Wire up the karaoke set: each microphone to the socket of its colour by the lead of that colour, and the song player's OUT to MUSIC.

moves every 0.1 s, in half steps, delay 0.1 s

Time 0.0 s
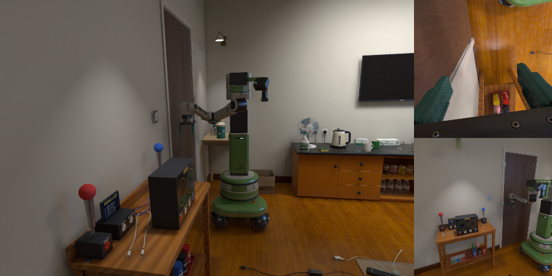C511 R456596767500600500599500488094e514570821

hold
R511500472496486500500
R529498431491464499500
R541498401487448501500
R546498392485444499500
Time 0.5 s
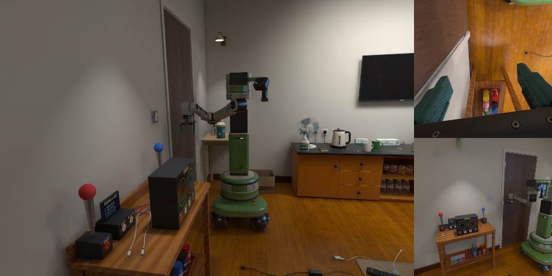C511 R459596761501600497600499499094e513571820

R548500391486444497500e466516462
R546500392487444494500e459514454
R546498392486444492500e455510449
R547498394486446492500
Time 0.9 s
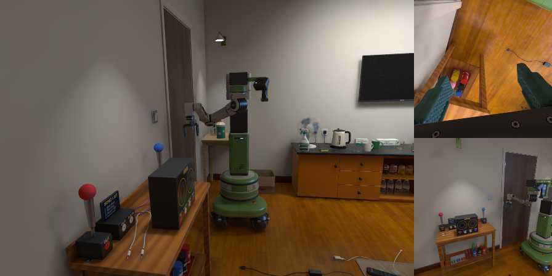C511 R469596736507599488590500544094e506573812

R550498395486446492500
R550498397488444490500
R537498424491458493500
R516498464
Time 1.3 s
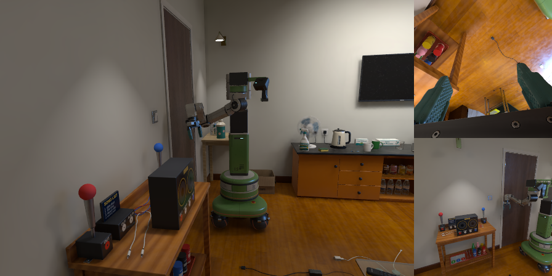C511 R480595714519597484566500575094e495574800

R503498492499496498500
hold
hold
hold
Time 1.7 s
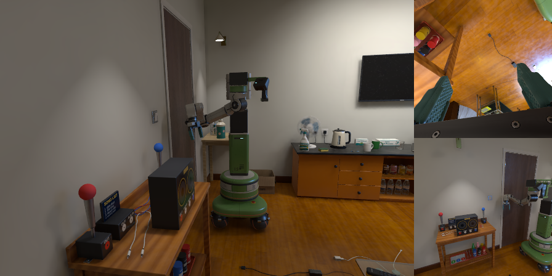C511 R481595712520597484562500578094e493573796

hold
R499504496498500501500e503512497
R497506493496500501500e506520493
R496508489494500502500e507522491
R497510486495500504500e506524489
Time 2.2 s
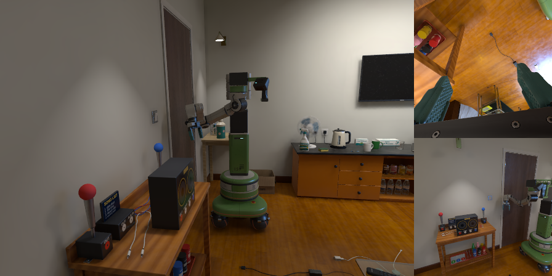C511 R480596711520596482563502578094e493575795

R495516482495498504500e508528486
R496518478493498503500e513536482
R495520476491500504500e516542479
R496522472490500506500e519546476
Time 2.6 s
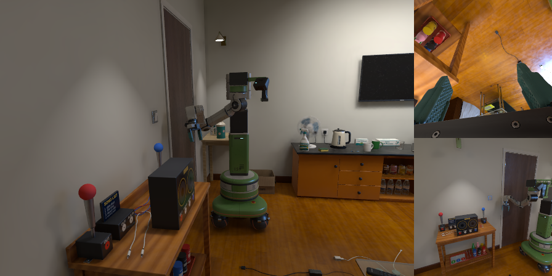C511 R479599707518596478562507578094e495581792

R497524469490498506500e522550472
R498526467490498506500e525552469
R497530465488500507500e529556465
R499532464488500509500e535558463
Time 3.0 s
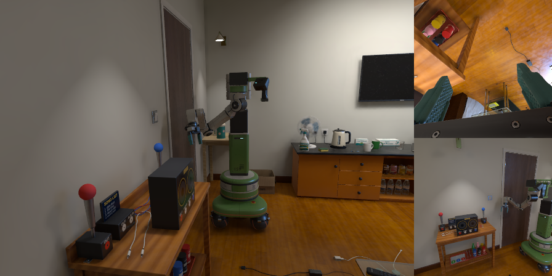C511 R479605700514595471561515578094e499591787

R505534462488500509500e540560459
R506536459490500506500e544560453
R508536459490502506500e552562450
R514538458490502506500e558560450
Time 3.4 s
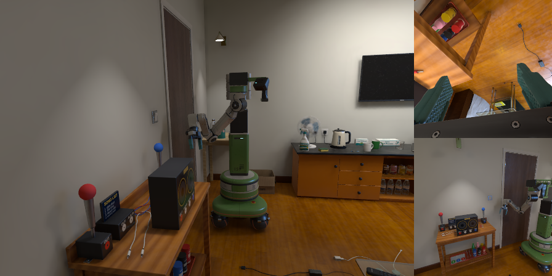C511 R479612692509592463560525576094e507604778

R520540458490504506500e564558448
R527540458491504505500e571556445
R533540457493504505500e577552443
R541542456494506502500e580546441
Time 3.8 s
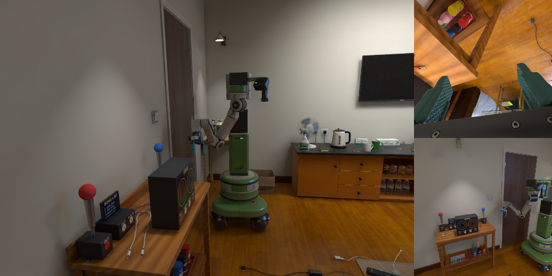C511 R484620683505590456560532573094e520616767

R549542455496506500500e587542441
R559540454496506500500e591536441
R568538455497508497500e596530444
R575536454496508495500e601524446
